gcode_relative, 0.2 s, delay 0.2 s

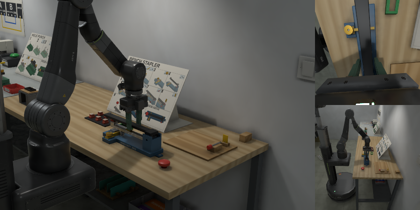R 416 -44 86, 0 0 -100, 100 0 0, 39. Base. Camera -596 -1212 668, 67 68 -30, 72 -70 2

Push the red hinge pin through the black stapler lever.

G91 G1 X0.7 Y0.0 Z11.5
